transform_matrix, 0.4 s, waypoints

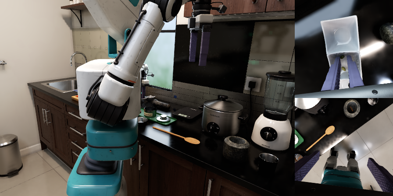R 371 29 433, 0 0 -100, 0 -100 0, 128. L 186 812 34, -1 0 -100, 45 -89 -1, 17. Base. Camera 125 -754 511, 6 96 -29, 100 -6 2
right matrix: 1.000 0.000 0.001 0.371 0.000 -1.000 0.002 0.029 0.001 -0.002 -1.000 0.433; gripper: 0.128
left matrix: 0.892 0.453 -0.006 0.186 0.453 -0.892 0.003 0.812 -0.004 -0.006 -1.000 0.034; gripper: 0.017
base: 0.000 0.000 0.000

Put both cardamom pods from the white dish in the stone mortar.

right matrix: 1.000 0.000 0.001 0.372 0.000 -1.000 0.001 0.029 0.001 -0.001 -1.000 0.432
left matrix: 0.891 0.454 -0.004 0.188 0.454 -0.891 0.000 0.809 -0.004 -0.002 -1.000 0.029; gripper: 0.014
